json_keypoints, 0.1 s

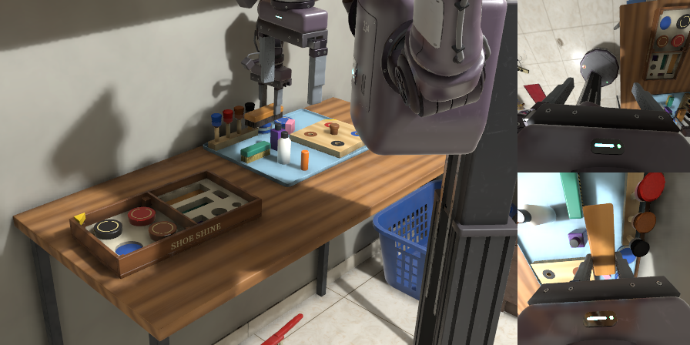R 250 -606 104, 1 -1 -100, 70 -71 1, 41. L 271 130 418, 0 0 -100, 52 -85 0, 110. Base. Camera 366 1067 734, -5 -89 -44, -100 5 1
{"right": {"points": [249.6, -605.5, 223.9, 229.0, -584.4, 103.6, 271.9, -627.8, 104.1]}, "left": {"points": [271.2, 130.3, 538.5, 305.0, 74.8, 418.4, 237.0, 185.6, 418.5]}, "base": [0.0, 0.0, 0.000]}

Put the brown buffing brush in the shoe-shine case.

{"right": {"points": [264.8, -580.1, 254.0, 247.6, -562.2, 133.8, 283.4, -599.0, 134.2]}, "left": {"points": [271.4, 130.6, 538.3, 305.2, 74.9, 418.4, 237.2, 185.7, 418.3]}}
